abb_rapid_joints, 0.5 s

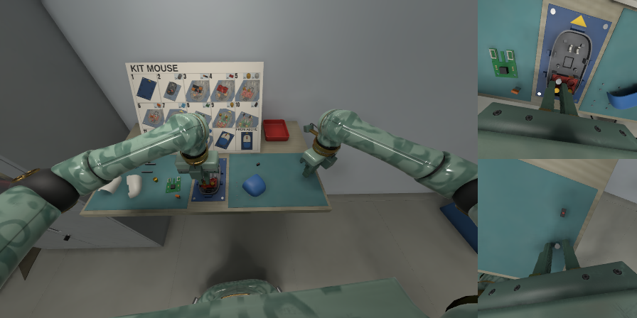R joints 59 55 -58 109 106 -115 60, 461 -292 19, 0 0 -100, 42 -91 0, 22. L joints 73 24 -73 105 111 -125 114, 450 75 43, 0 0 -100, -9 -100 0, 11. Torso joints 280. Base. Head -6 51. Camera 166 -8 487, 63 -7 -77, -11 -99 0
T_ROB_R: MoveAbsJ [59.3,55.0,-58.2,108.8,106.2,-115.1,59.7], vmax, fine, tool0;
T_ROB_R: g_MoveTo 21.8;
T_ROB_L: MoveAbsJ [72.8,24.1,-73.1,104.9,111.0,-125.3,113.9], vmax, fine, tool0;
T_ROB_L: g_MoveTo 10.9;
Set_torso [279.5];
Set_base [0.0,0.0,0.0];
Set_head [-6.1,50.7];

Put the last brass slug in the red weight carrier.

T_ROB_L: MoveAbsJ [74.2,24.2,-73.4,105.3,112.8,-125.6,114.7], vmax, fine, tool0;
T_ROB_L: g_MoveTo 8.2;
